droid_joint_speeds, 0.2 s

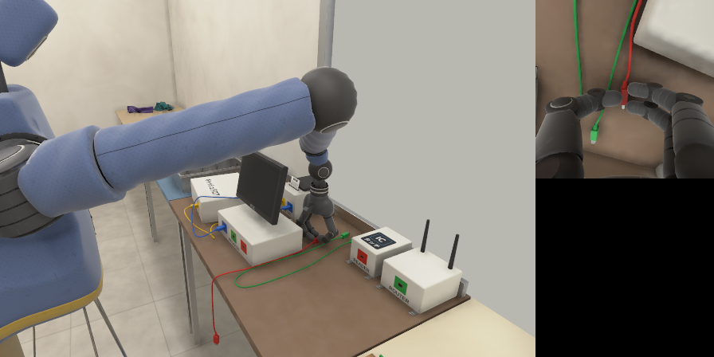R joints 107 22 -125 90 -61 15 51, 845 -120 12, 1 0 -100, -29 96 0, 6, tips 0 -15 158, 15 13 159, -15 13 159. Torso joints 636. Base. Camera 159 -929 658, 48 80 -37, 86 -52 0

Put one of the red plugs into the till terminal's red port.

[-0.05, -0.13, 0.04, -0.20, -0.03, 0.07, 0.02, 1.00, 0.000, 0.000, 0.000, 0.000, -0.005, 0.000, 0.000, -0.007, -0.001, 0.000, 0.000, 0.000, 0.00]
